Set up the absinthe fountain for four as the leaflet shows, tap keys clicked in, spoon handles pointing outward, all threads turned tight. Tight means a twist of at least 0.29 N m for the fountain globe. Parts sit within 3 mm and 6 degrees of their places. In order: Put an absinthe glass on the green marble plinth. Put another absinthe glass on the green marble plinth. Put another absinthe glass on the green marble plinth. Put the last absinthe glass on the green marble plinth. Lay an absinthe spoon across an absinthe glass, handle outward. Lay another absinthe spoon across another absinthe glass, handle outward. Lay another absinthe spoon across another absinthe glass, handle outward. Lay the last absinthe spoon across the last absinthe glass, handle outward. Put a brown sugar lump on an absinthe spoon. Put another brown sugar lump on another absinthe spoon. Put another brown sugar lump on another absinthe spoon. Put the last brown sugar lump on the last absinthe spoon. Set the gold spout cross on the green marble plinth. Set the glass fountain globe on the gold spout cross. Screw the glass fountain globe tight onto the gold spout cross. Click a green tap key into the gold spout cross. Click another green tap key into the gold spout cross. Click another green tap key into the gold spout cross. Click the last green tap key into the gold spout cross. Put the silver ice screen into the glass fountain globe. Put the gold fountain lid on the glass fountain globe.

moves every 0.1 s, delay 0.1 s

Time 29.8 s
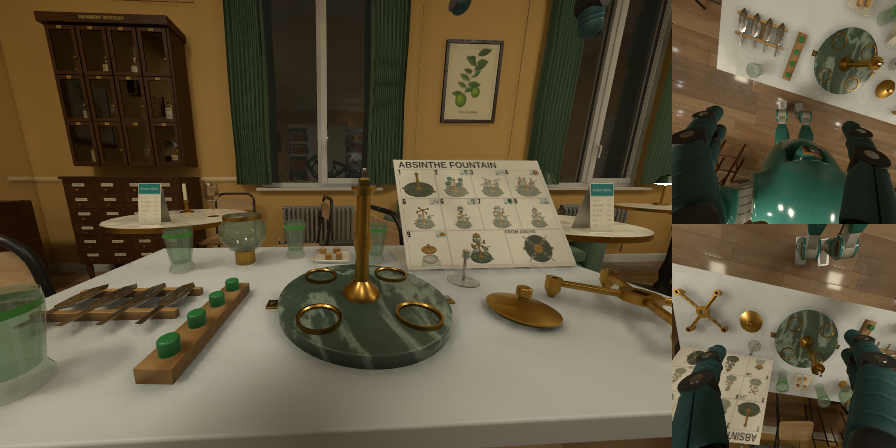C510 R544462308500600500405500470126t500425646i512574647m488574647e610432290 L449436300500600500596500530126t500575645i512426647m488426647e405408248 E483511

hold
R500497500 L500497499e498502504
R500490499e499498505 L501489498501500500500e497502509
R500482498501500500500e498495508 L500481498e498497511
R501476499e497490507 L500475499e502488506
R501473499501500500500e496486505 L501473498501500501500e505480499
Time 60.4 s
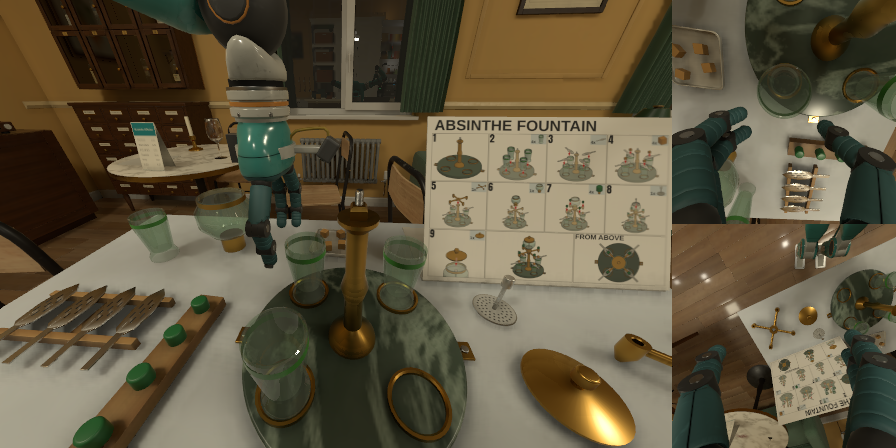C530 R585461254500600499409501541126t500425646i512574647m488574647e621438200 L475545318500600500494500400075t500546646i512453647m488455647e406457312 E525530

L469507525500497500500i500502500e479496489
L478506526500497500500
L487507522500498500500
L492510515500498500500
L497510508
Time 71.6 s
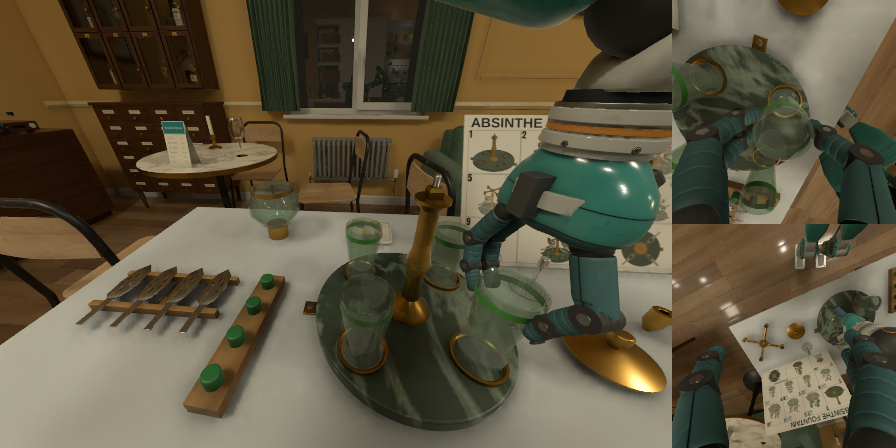C530 R585461254500600500409501541126t500425646i512574647m488574647e621438200 L542547290500600501516500401045t500532645i512469647m488470647e475465311 E525530

L500511499
L500507500
hold
L500501500
hold
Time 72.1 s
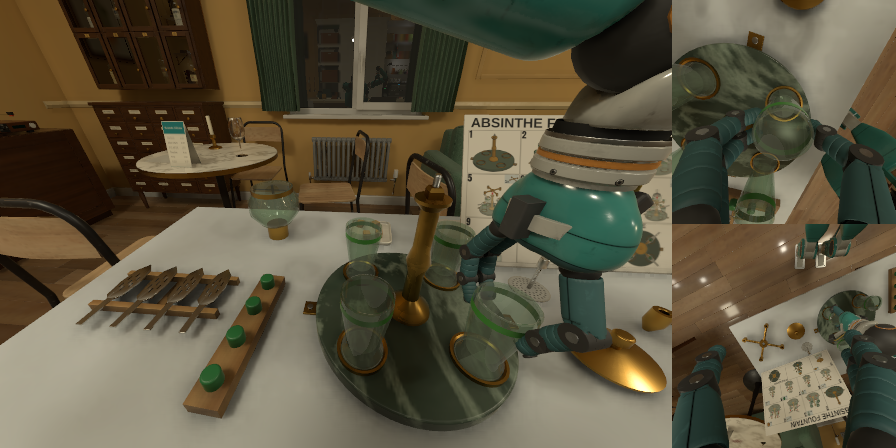C530 R585461254500600499409501541126t500425646i512574647m488574647e621438200 L542551289500600501516501401046t500532645i512469647m488470647e475467310 E525530

hold
Lt500493499i500505499m500506499
Lt500499500i500501500m500501500
L500499500t500501500i500498500m500498500
L500498500t500503500i500497500m500497500
L500490500t500503500i500496500m500496500
L500479500t500508500i500492500m500492500
L499465500t500515500i500485500m500484500
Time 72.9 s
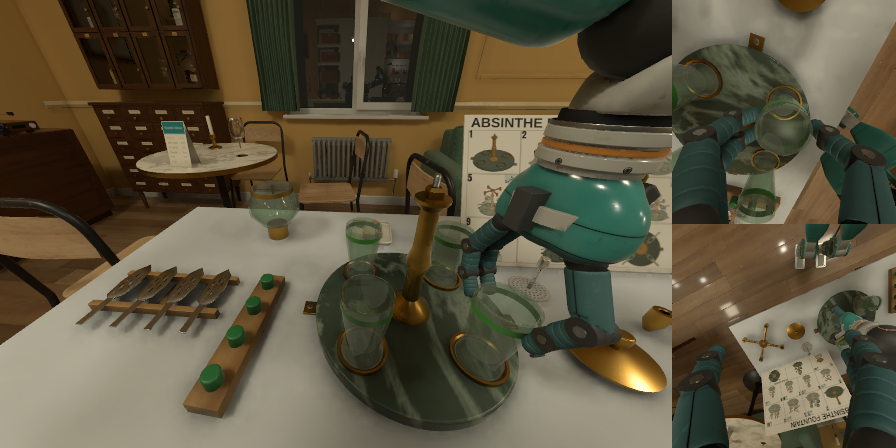C530 R585461254500600499409501541126t500425646i512574647m488574647e621438200 L542546289500600501516501401055t500537646i512465647m488465647e474464311 E525530

L498455500t500522500i500478500m500478500
L497449500t500526500i500477500m500476500
L496446499499501500500t500527499i500472499m500472499e491466499
L493445499t500516500i500480499
L489445500500501500500t500510499m500488499
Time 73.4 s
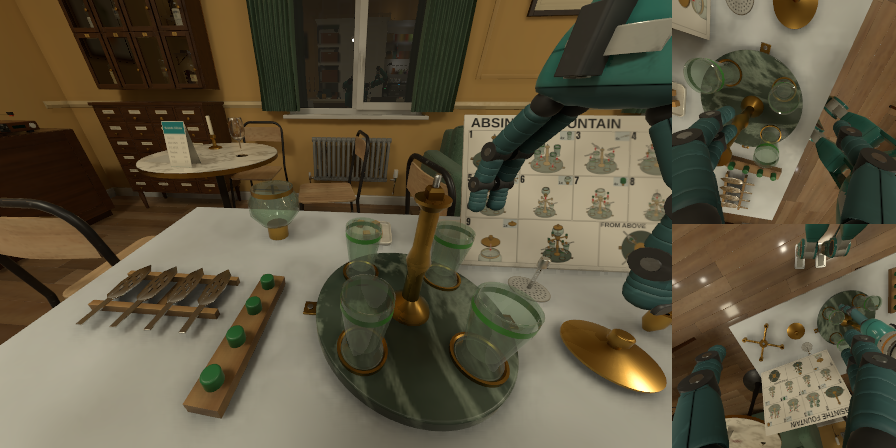C530 R585461254500600500409501541126t500425646i512574647m488574647e621438199 L540519289501600500515500401125t500572646i512430647m488430647e469448311 E525530

L482447501500501501500t500503500
L475453501500502501500
L464467502500503501500t500501500
L455486503500503500500
L451507503500503500500
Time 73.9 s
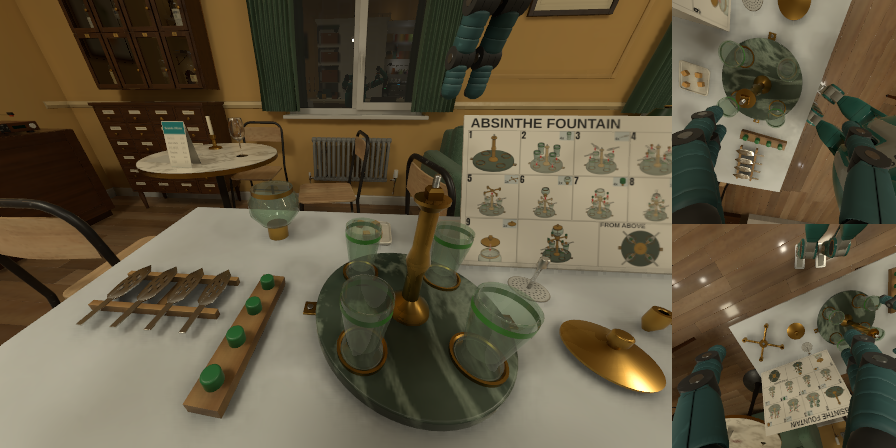C530 R585462254500600500409500541126t500425646i512574647m488574647e621438200 L524498290501600500511500401126t500575646i512426646m488426646e452437313 E525530

L452523503500503501500e456508507
L455532504499503501500e457513506
L457535505500503501500e459516504
L458537508500503501500e460518502
L459536511500503500500e458517499
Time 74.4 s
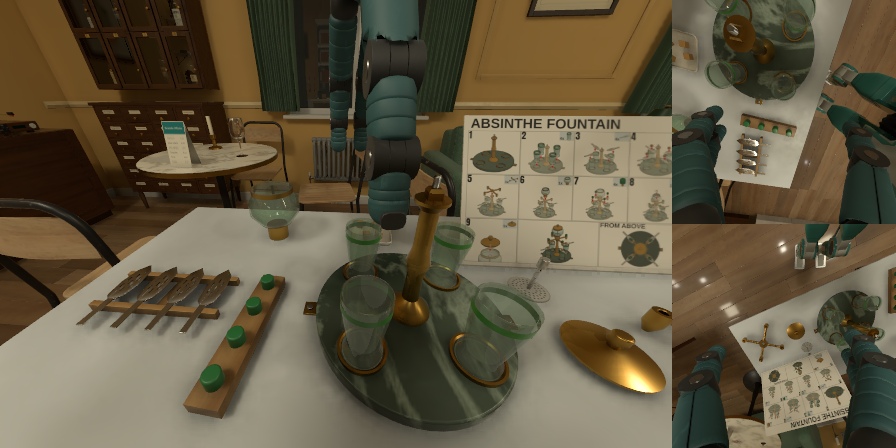C530 R585462254500600500409500541126t500425646i512574647m488574647e621438199 L499515293500600501505501400126t500575646i512426646m488426646e428445315 E525530

L459537512500503500500e458518496
L459536513500503500500e460517492
L460535514500503500500
L460536515500503500500
L461536516500503500500
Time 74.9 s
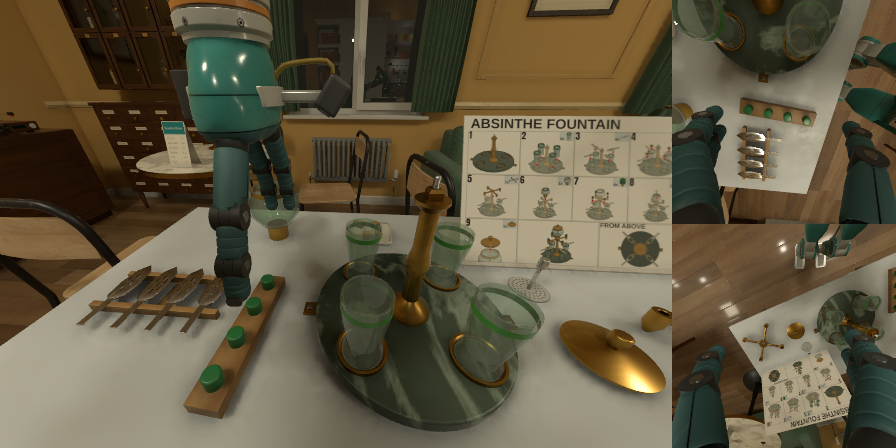C530 R585462254500600500409501541126t500425646i512574647m488574647e621438199 L477535300501600500499500400126t500575646i512426646m488426646e406454311 E525530

L460536517500502501500
L460536518500502501500
L461535518500503500500
L464533517500503500500
L468530515501502500500e486503490
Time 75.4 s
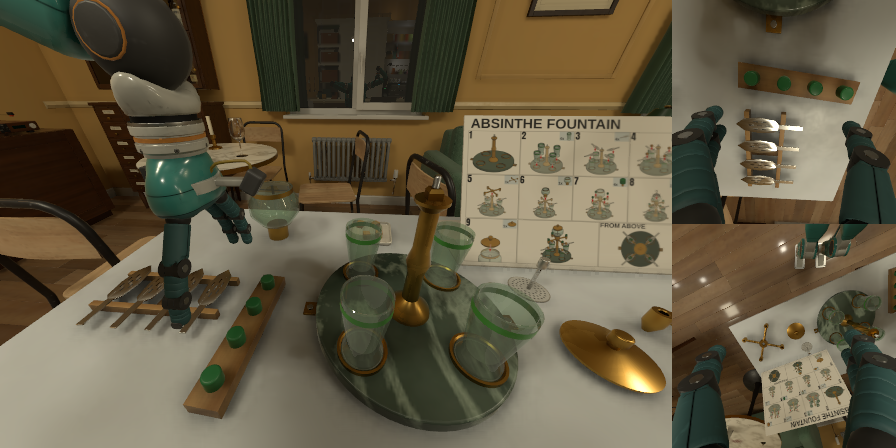C530 R585462254500600500409501541126t500425646i512574647m488574647e621438199 L455554309500600499494499400126t500575646i512426646m488426646e390459303 E525530

L474525513501502500500
L482520509
L491515505
L497511501500500500500
L500505500
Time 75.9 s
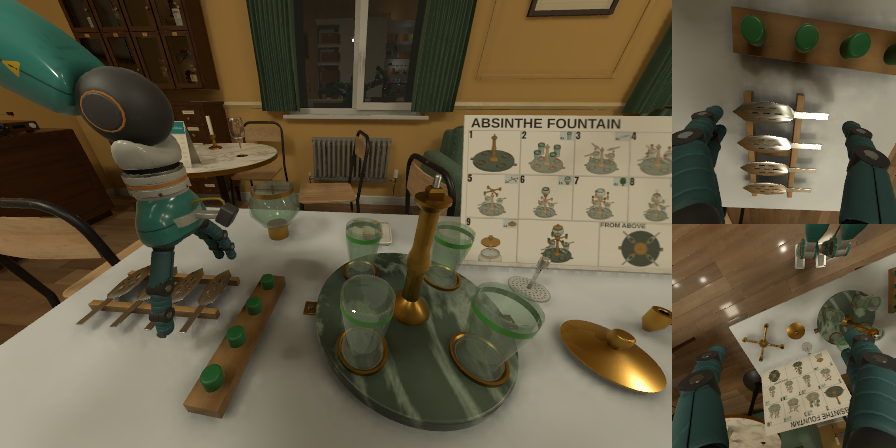C530 R585461254500600500409501541126t500425646i512574647m488574647e621438199 L447564313500600500492500400126t500575646i512426646m488426646e387461301 E525530

hold
hold
L500500500
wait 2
L501509500500501500500t500495500i500506500m500506500
L501516499
L500516499500501500500t500495500i500506500m500505500
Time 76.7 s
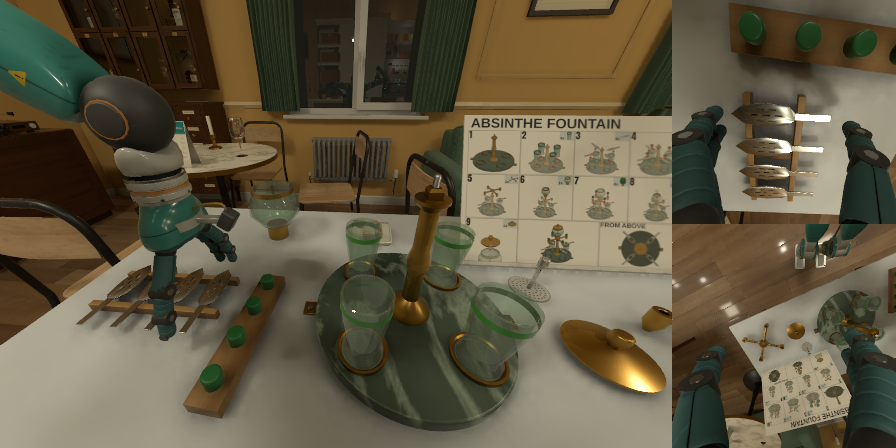C530 R585461254500600500409501541126t500425646i512574647m488574647e621438200 L447567313500600500491500400126t500573646i512429647m488429647e389464302 E525530

L500511501t500496500i500505500m500505500
L500506500t500496500i500505500m500505500
Lt500501500i500502500m500501500
Lt500498501i500502501m500502501
Lt500493503i500504502m500504502
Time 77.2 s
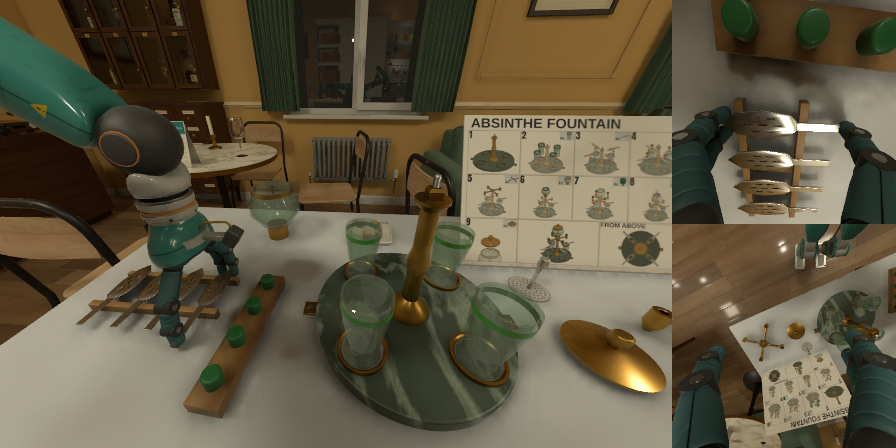C530 R585461254500600500409501541126t500425646i512574647m488574647e621438199 L447571313500600500490500400119t500570646i512434646m488434647e389466303 E525530

Lt500490503i500507502m500507502
hold
Lt500491502i500508501m500507501
Li500507501
hold
L500499500
L502495499500501500500
L505491498500502500500
L514487494500505500500
L524483489500509500500
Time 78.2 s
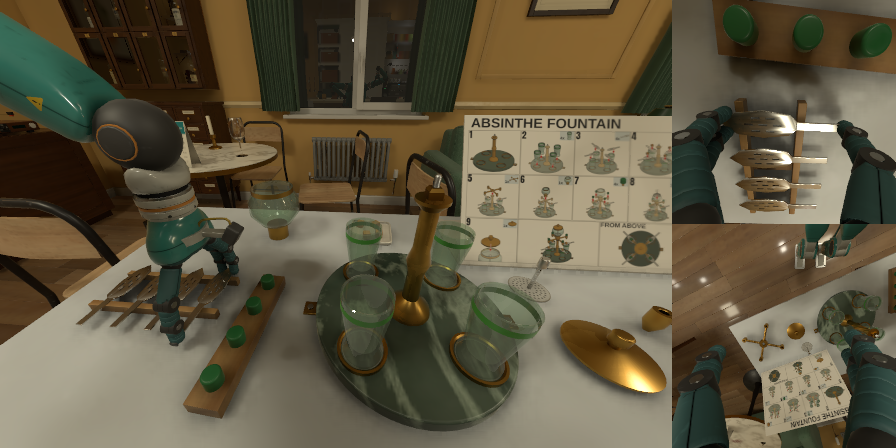C530 R585461254500600499409501541126t500425646i512574647m488574647e621438199 L448568313500600500488500401116t500568646i512436647m488435647e390465303 E525530

L533479485500513500500
L538477483500516500500e525496516
L541476482500517500500
L542475481499517500500
L542474481499517500500
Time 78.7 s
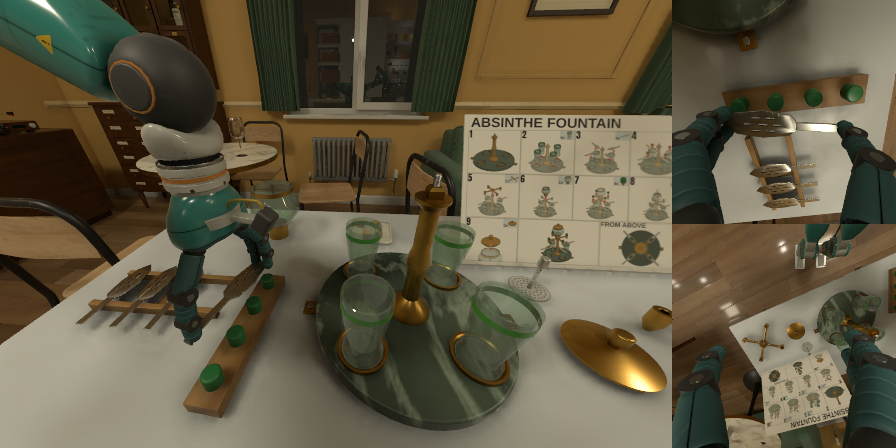C530 R585461254500600499409501541126t500425646i512574647m488574647e621438200 L468556304500600500461500408116t500568646i512436647m488435647e403463311 E525530

L542474481500517500500
L542475481500516500500
L542475482500516500500e545491511
L539478483500515500500e543489508
L535481485500514500500
